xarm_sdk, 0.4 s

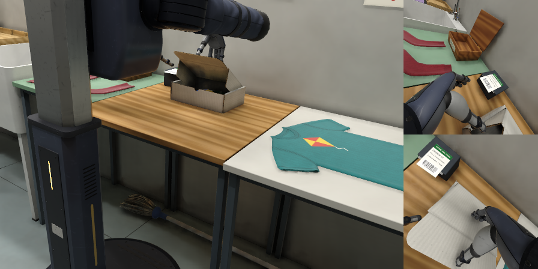R 546 7 178, -57 0 -83, 83 0 -57, 96, tips 15 -12 123, 21 106 124, 4 106 125, -13 107 122, -28 104 102. L 511 192 139, 77 -27 -57, -19 -96 19, 96, tips 15 12 123, 21 -106 124, 4 -107 125, -12 -106 122, -28 -103 103. Base. Camera -635 -730 445, 79 48 -39, 54 -84 6
right.set_servo_cartesian([546.2, 6.8, 177.7, -145.6, -0.2, 90.1])
right.set_gripper_position(850)
right.move_thumb(14.8, -12.0, 123.0)
right.move_index(21.0, 106.2, 124.0)
right.move_middle(4.2, 106.4, 124.8)
right.move_ring(-12.7, 107.1, 121.9)
right.move_little(-28.2, 104.4, 102.2)
left.set_servo_cartesian([511.2, 191.6, 139.1, 161.4, -52.8, 3.6])
left.set_gripper_position(850)
left.move_thumb(14.8, 12.4, 122.9)
left.move_index(20.9, -106.2, 124.0)
left.move_middle(3.7, -106.5, 125.2)
left.move_ring(-12.1, -106.3, 121.6)
left.move_little(-27.9, -102.9, 103.1)
base.move(0.0, 0.0, 0.0)

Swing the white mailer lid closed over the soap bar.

right.set_servo_cartesian([541.7, 6.7, 172.1, -148.1, -0.2, 89.6])
right.move_thumb(14.9, -11.2, 123.2)
right.move_middle(4.2, 106.5, 124.7)
right.move_ring(-12.6, 107.1, 121.9)
right.move_little(-28.0, 104.4, 102.2)
left.set_servo_cartesian([531.8, 228.2, 160.7, 174.7, -44.7, -29.0])
left.move_thumb(14.9, 12.4, 123.0)
left.move_index(20.8, -106.3, 124.3)
left.move_middle(3.7, -106.7, 125.2)
left.move_ring(-12.1, -106.5, 121.6)
left.move_little(-28.3, -104.9, 102.5)
base.move(0.1, 0.0, 0.0)
